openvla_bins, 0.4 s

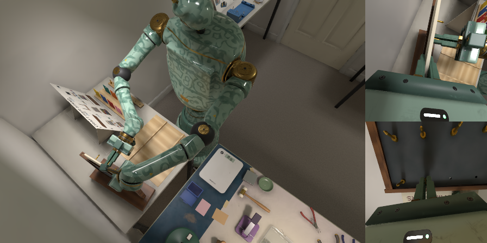R -335 191 965, -51 84 -20, 86 50 -12, 5. L -277 222 891, -52 16 84, 49 -75 45, 8. Base. Camera 1156, 0 -50 -87

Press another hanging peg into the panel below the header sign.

133 122 132 128 128 128 0 128 128 128 128 128 128 0 128 128 128
